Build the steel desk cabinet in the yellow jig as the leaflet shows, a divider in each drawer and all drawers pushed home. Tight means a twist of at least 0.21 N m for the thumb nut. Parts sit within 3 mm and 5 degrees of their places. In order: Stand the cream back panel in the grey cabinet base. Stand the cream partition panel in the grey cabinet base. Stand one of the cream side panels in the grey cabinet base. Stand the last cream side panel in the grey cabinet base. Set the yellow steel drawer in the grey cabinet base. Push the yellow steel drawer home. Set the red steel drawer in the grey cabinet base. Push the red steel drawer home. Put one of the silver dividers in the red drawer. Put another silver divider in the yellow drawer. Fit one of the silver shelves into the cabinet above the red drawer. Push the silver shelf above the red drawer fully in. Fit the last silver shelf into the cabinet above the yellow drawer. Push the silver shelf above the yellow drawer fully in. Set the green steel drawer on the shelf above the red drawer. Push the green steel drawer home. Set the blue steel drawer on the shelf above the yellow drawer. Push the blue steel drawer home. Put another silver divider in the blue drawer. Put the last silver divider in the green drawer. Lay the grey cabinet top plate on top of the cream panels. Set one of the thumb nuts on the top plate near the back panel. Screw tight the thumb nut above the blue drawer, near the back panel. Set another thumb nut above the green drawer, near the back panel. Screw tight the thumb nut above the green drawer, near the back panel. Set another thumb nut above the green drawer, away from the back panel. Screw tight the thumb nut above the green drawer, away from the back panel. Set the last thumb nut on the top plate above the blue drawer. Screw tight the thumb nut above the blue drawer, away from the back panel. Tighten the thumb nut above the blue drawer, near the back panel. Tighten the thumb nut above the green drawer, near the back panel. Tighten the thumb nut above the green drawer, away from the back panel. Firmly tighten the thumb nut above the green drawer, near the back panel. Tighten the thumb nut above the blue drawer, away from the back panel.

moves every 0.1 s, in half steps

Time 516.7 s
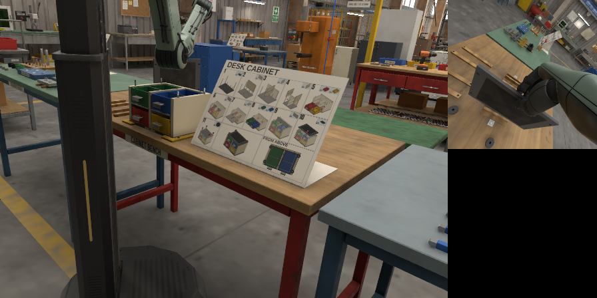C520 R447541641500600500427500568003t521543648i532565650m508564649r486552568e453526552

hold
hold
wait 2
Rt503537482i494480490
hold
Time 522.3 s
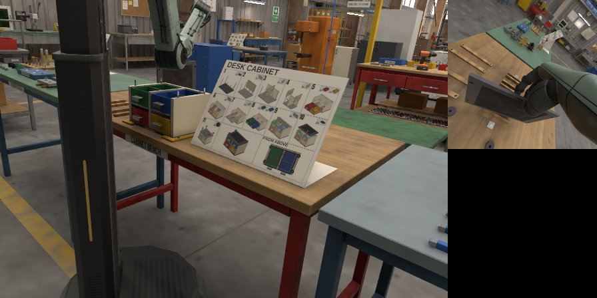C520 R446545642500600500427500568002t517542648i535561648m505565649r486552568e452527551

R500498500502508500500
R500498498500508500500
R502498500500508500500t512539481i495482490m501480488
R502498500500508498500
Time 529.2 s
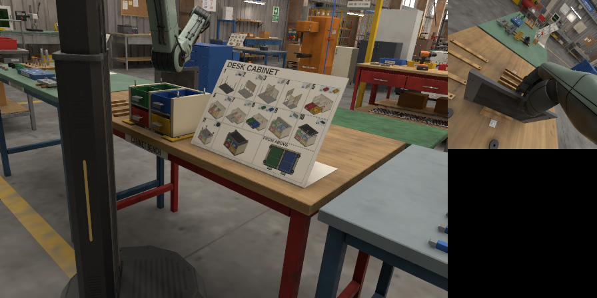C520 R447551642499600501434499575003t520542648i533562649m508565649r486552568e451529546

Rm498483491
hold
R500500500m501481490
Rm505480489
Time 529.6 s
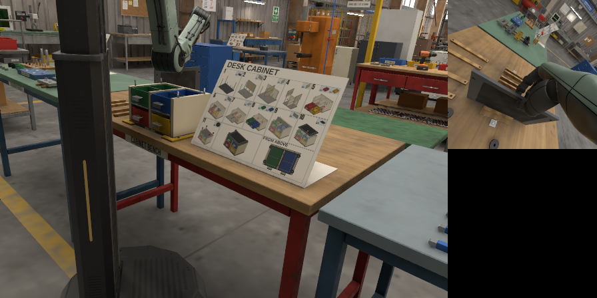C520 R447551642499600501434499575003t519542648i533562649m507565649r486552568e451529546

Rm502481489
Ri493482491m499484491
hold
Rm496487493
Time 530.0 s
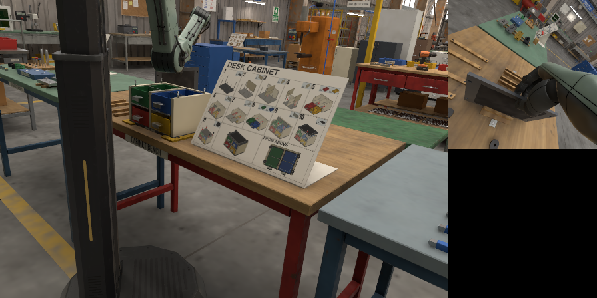C520 R447551642500600501434499575002t519542648i535561648m512565649r486552568e451529546

hold
R500502500500498500500t502522493i493490496m497493497
R500502500500496500500t501500500i499500500m501499500
R502502500500494500500t501499500i501500500m501500500
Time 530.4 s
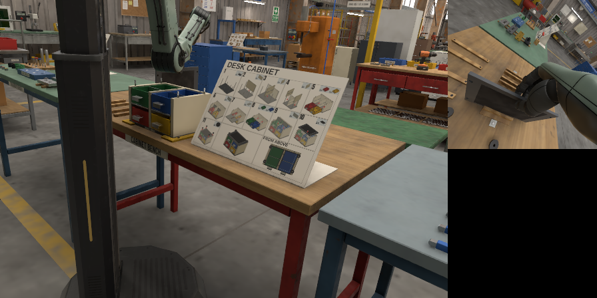C520 R447551642500600501432499574005t519540649i534562649m511566650r486552568e451529546

R502504500498492500500i501501500m501501500
R502502500498492500500t500501499i501501499m501501499
R500500500500492500500t500500499i500501499m501501499r500500501
R500498500502494500500t500496500i501505500m501505500
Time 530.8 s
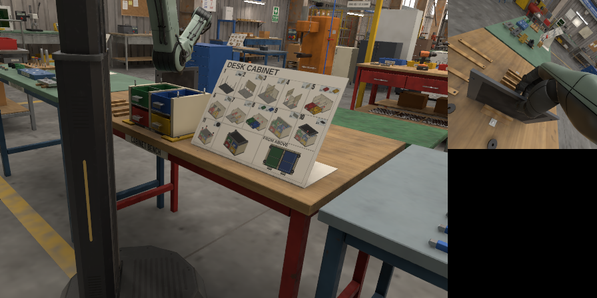C520 R447552642500600501428499569008t519539648i536564648m512567649r486552568e452528548

R500496500t500496500i500510500m499507500r500498505
R500496500i498508501m498506501r500499506
R500496500t500496500i497508501m498506501r500499506
R500496498t500494500i498508501m498508500r501499506
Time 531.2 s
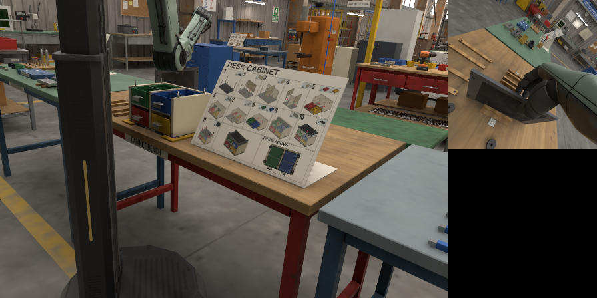C520 R447551642500600501428499569023t519534648i534575649m510576650r486550575e452528548

Rt500496500i497506501m498506500r501498505
Rt500499500
Ri498501500
Rr500500501
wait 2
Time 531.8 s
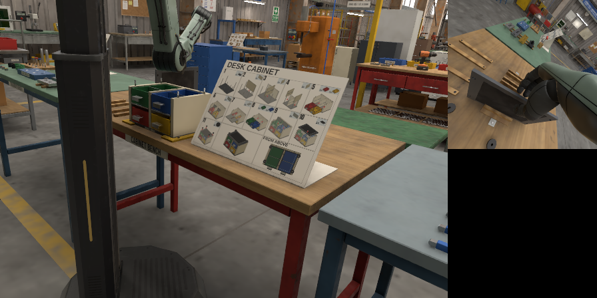C520 R447551642500600501428499569030t519531648i531580650m508580650r487548580e452528548

R500472500t500499500i500502500m500501500
R501446504500502500500
R504446520498518498500i500501500
R507458535497536496500
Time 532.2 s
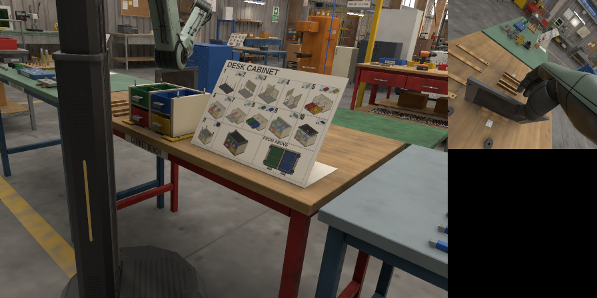C520 R448542643500600501432500573032t519531648i531582650m508581650r487548580e453527552

R509470545499546496500
R511480547499546496500
R505490527500530498500
R502496510
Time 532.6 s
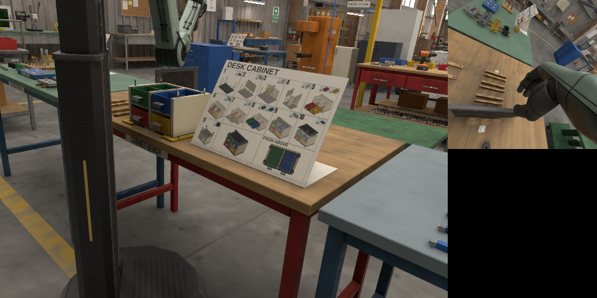C520 R450537652502600499457502590032t519531648i531582650m508581650r487548580e452525556

hold
hold
hold
B496500497
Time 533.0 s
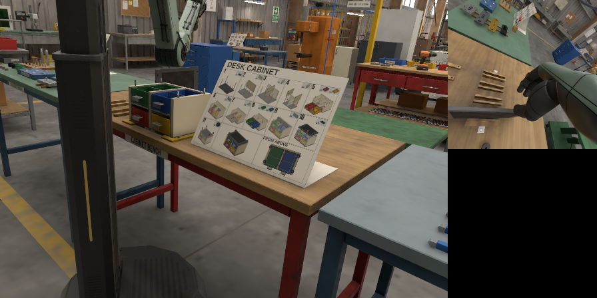C520 R450537652502600499458502591032t519531648i531582650m508581650r487548580e451525556

B490500493
B483500487
B476500482
B469501477
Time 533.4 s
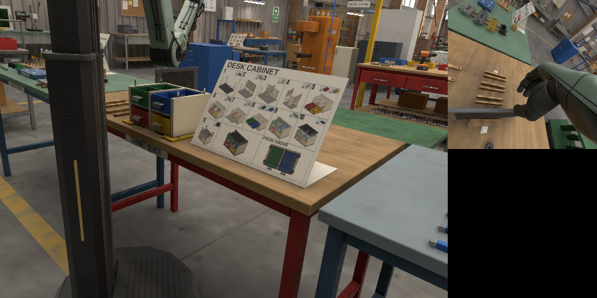C520 R449537650502600499460502592032t519531648i531582650m508581650r487548580e446525554

R498500498 B463501472
B458501469
B453501466
R500498500 B448502462
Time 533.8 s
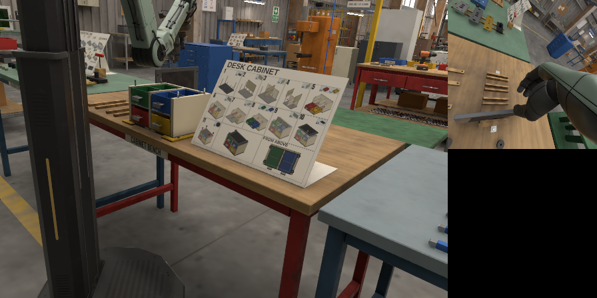C520 R443537644502600499469502595032t519531648i531582650m508581650r487548580e431525548

B444502459
B441502458
B439503456
B438503455
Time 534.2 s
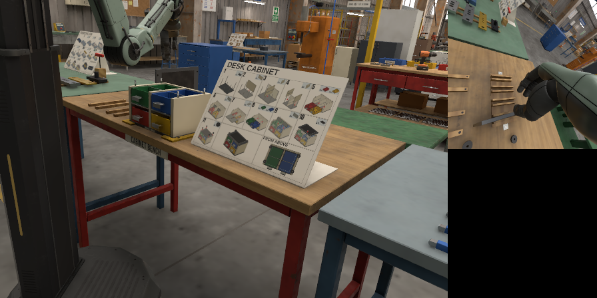C520 R434537636502600499483502598032t519531648i531582650m508581650r487548580e410525543

B438503457
B438503456
B439503457
B441502459
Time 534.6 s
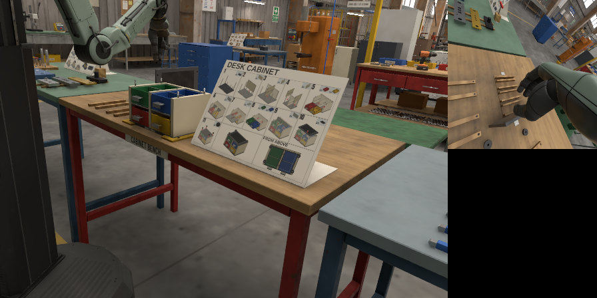C520 R424537630502600499496502600032t519531648i531582650m508581650r487548580e387525541

B444502460
B448502461
B452502465
B457502470
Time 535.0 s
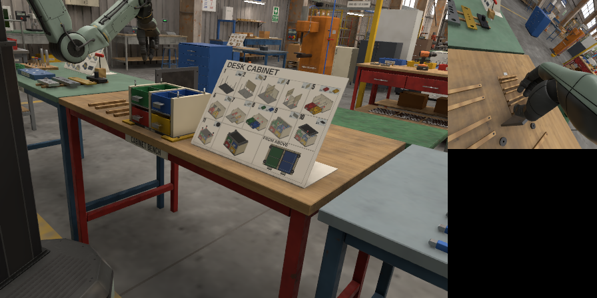C520 R414537626502600498508502600032t519531648i531582650m508581650r487548580e367525542

B462501474
B469501479
B475501482
R502502500 B482501487
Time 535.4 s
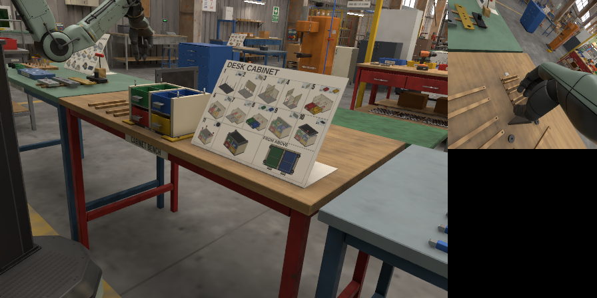C520 R408537624502600498516502599032t519531648i531582650m508581650r487548580e355525543

B489501492
hold
hold
hold
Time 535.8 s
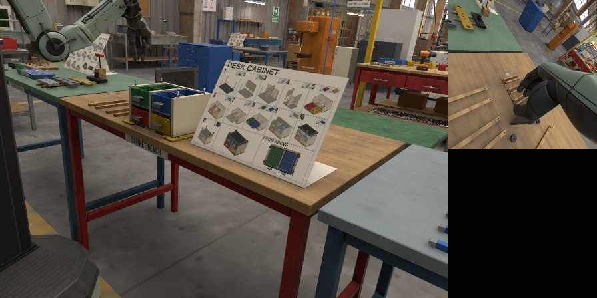C520 R406537624502600498517502599032t519531648i531582650m508581650r487548580e353525544

hold
hold
hold
R516500509498524500500 B500500500
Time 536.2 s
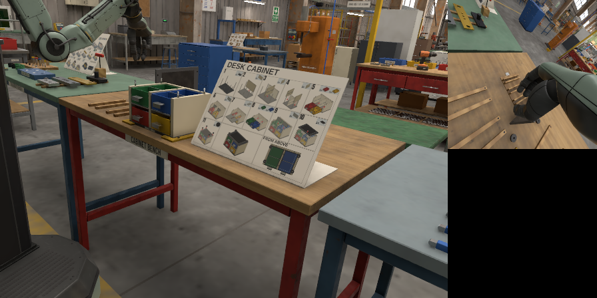C520 R407537623502600498517502599032t519531648i531582650m508581650r487548580e353525544

R536502515498546500500
R540504519498552500500
R538504519498554500500
R536502517498556500500
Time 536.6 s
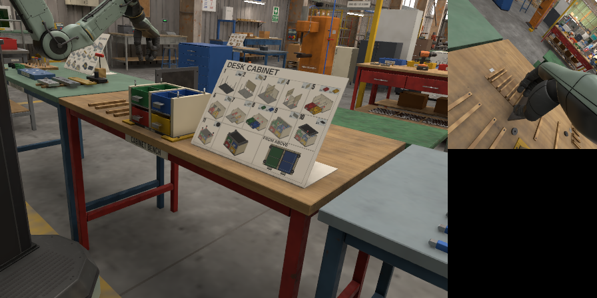C520 R415538627499600496552504585032t519531648i531582650m508581650r487548580e353524548

R538502517498554498500
R538502517500554498500
R538504517500554500500
R538504517500554498500
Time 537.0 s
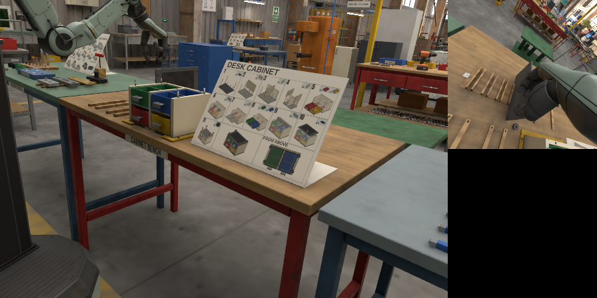C520 R423539631496600496582505557032t519531648i531582650m508581650r487548580e355521554

R538504517500556498500
R536502515500554498500
R536502515500554498500
R536502515500554498500
